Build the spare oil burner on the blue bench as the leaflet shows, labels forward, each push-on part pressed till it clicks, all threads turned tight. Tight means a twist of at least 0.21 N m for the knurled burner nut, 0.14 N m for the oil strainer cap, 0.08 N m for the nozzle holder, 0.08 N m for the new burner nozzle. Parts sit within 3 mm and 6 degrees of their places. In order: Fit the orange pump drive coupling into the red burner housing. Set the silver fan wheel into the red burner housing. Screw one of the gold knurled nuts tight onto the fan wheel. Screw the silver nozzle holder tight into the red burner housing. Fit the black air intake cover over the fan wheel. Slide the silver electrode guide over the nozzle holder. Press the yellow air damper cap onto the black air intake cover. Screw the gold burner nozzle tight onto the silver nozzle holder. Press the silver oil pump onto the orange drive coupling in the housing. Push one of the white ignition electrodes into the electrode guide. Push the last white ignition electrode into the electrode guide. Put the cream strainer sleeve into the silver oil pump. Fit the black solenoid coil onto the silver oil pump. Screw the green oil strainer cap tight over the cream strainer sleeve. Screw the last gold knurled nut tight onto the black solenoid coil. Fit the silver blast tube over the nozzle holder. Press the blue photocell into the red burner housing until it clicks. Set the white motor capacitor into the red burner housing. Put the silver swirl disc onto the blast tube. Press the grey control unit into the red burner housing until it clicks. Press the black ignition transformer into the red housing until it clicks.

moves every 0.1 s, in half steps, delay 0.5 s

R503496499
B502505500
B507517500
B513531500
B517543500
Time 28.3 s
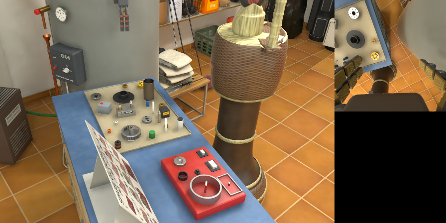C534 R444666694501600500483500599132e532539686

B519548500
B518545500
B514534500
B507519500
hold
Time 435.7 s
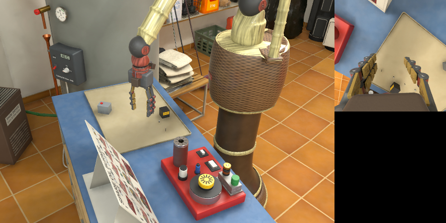C534 R476701552501600500412501547070e535556598

R426522586499490502500
R426524586501490503500
R428526587501490503500
R428528587501490503500
R429530585499490502500
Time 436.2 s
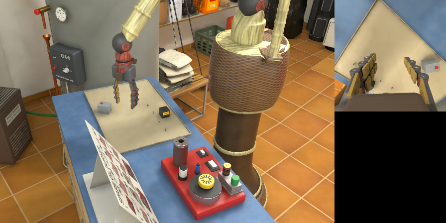C534 R456707574501600500408501538070e523562608

R437532577500492500500
R446534566502494501500
R464532543501496503500
R484528522
R498516506
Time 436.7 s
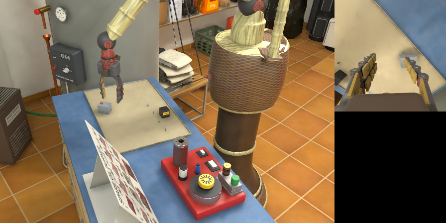C534 R437715595501600500404501529070e511572620

hold
hold
R503496503
R503500503
R501512503
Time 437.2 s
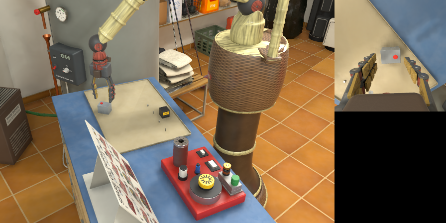C534 R426724607501600500403501525070e503584627

R501528503
R501538503
R503538503
R504530502
R504520502
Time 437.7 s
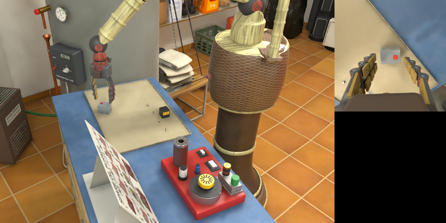C534 R426724607501600500403500525070e503584627

R504510502
hold
hold
R501496503500500500476
hold
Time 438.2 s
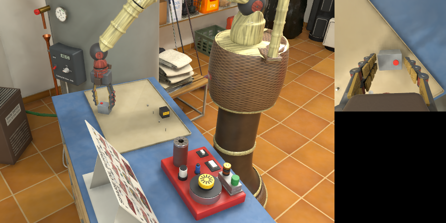C534 R426734607501600500403501525070e501591626

hold
hold
hold
hold
hold
hold
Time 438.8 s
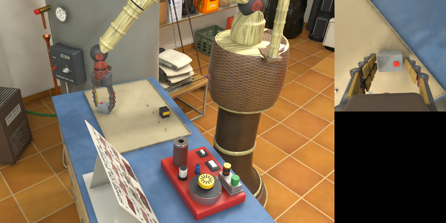C534 R426735607501600500403501525070e501593626

hold
hold
hold
hold
R511480496
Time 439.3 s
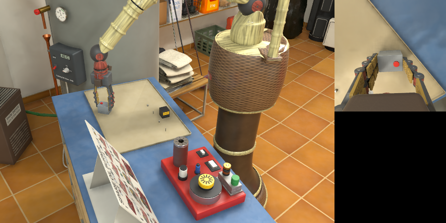C534 R426735607501600500403501525058e501593626

R521462487499502502500
R539446469499506502500
R562444452500508500500
R575446441501512498500
R580448436501516498500
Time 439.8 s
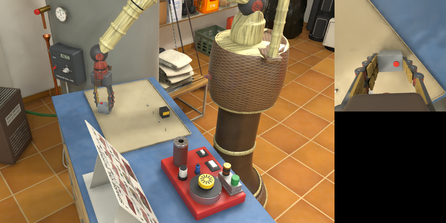C534 R426735607501600500403501525057e501593626

R580450436499516497500
R580452436499516497500
R580454434499518497500
R581454432499518497500
R581454432498518499500
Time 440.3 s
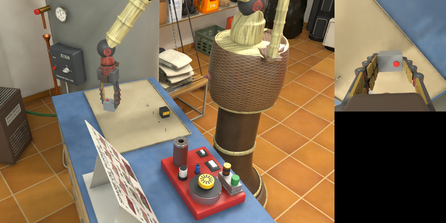C534 R437724598499600500405499531057e508579621

R581454432498518499500
R583456433499518497500
R585458434499516497500
R583460433499516497500
R583460433501518498500
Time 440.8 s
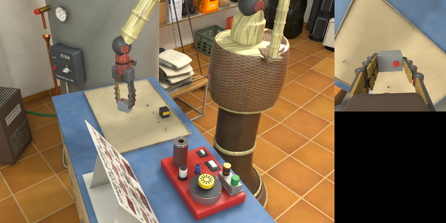C534 R458713580500600500411500545057e521564612

R583462433501518498500
R584462431498518499500
R584464431498518499500
R583464429498518499500
R584468430499516497500
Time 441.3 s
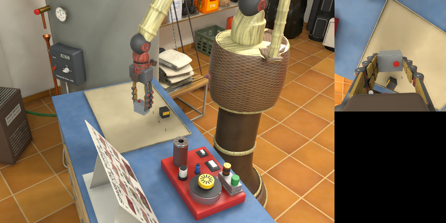C534 R479703563500600500418500558057e535553604

R584470430499516497500
R586472432498518499500
R584474430498518499500
R586476430498516499500
R587482428501516498500
